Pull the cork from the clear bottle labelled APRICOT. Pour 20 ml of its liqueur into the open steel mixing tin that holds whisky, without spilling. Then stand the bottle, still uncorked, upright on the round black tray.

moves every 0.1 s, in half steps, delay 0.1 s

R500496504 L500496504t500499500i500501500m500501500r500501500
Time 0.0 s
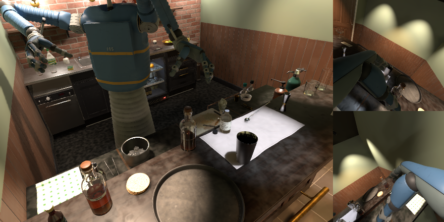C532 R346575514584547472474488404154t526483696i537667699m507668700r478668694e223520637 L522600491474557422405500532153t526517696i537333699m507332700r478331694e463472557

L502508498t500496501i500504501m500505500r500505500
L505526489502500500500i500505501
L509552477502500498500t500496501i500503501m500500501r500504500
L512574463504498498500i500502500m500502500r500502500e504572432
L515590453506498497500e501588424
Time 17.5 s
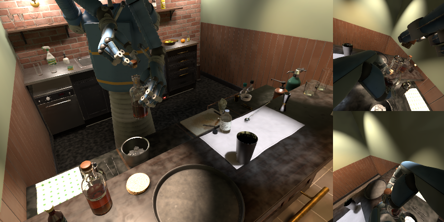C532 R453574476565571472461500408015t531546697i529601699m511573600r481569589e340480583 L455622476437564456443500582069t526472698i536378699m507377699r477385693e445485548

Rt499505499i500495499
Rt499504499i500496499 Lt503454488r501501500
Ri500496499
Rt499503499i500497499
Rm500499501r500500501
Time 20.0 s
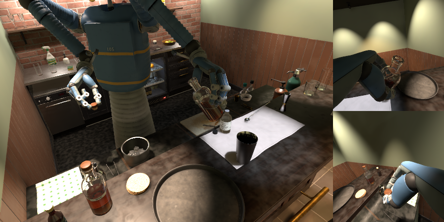C532 R394627472553570451437494423015t528546698i528601700m511572601r481569590e310506565 L538615448491584446441539571069t526473698i536378699m507377699r478385693e457498537

R427630466498518502500 L635496459500486462500e512604449
R427630466498518502500 L634500459500486462500e516612449
R427630466498516502500 L634502457501486460500
R433632466496516502500 L634506459501486458500
R437634469496514502500 L632510459501486456500e517648454
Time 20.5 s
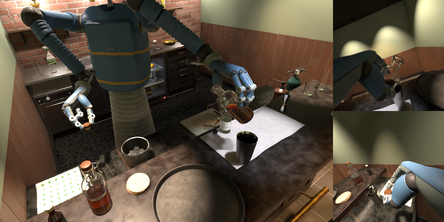C532 R381650465547569445430493429015t528546698i528601700m511572601r481569590e309528558 L563616440511584447445549568069t526473698i536378699m507377699r478385693e461513529

R449638472498514502500 L628516458503488452500e515664457
R457642475498512502500 L625522460504488448500
R468646478498510502500 L609526462504490448500
R478648481498510502500 L594530468504492448500
R490648485 L573530476503494452500
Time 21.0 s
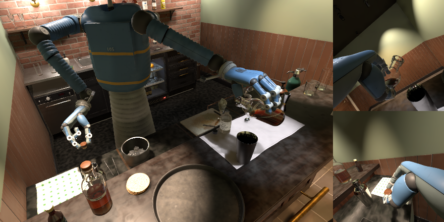C532 R371681458542568441424491435015t528546698i528601700m511572601r481569590e311552554 L593621430541578453458562566069t527473698i536378699m507377699r478386693e465538522

R499648490 L556528482503496456500
R509636493 L542524489502498462500
R510620497 L531522493502498466500
R512592499 L521518496501500472500
R508568501 L514514500500500478500e510606515
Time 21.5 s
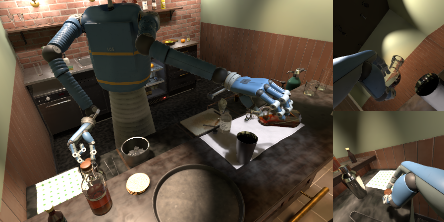C532 R371706455541568439423490437015t528546698i528601700m511572601r481569590e318579556 L604626426558568456472568568069t527473698i536378699m507377699r478386693e466564521

R504540502 L510508501500500482500m501516496r500499500e515584514
L506502503e515564512
R500504502 Le515540508
Rt500508498i502491497 L500494504500500496500t502454488r500503499
Rt500505499i501495498 L497492506500500496500
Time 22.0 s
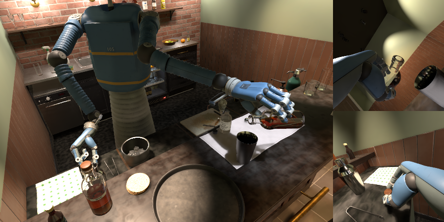C532 R372715454541568439423490437015t528546698i528601700m511572601r481569590e322588558 L607629425565562456479570568069t527473698i537378699m507377699r478385693e466576523

Rt499504499i500496499m500500501r500499501
R498496504m500499502r501499502 Lr500501500
Rm500499503
Rt501504500r500499502
hold
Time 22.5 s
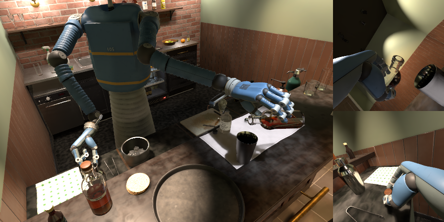C532 R373716454540568439423490437015t526545697i528602700m511571603r482568592e322589558 L607629425566561456480570568069t527473698i537378699m507377699r478386693e466578523

L497488506t501454488r500499500
L499486506
hold
Lr500503500
hold
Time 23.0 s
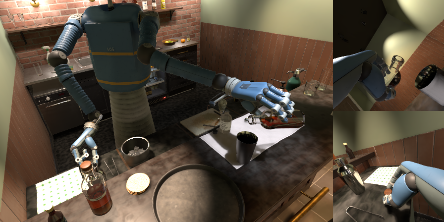C532 R372716454540568439423490438015t527545698i528601700m511571604r481567593e322589558 L607629425566561456480570568069t527473698i537378699m507377699r478386693e466577523

hold
Lr500498500
hold
hold
Lr500503500
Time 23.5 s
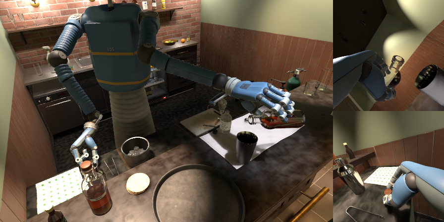C532 R372716454540568439423490438015t527545698i528601700m511571604r481567593e322589558 L607629425566561456480570568069t527473698i537378699m507377699r478385693e466577523

Lt501454488r500505499
Lr500503500
Lr500497500
hold
hold
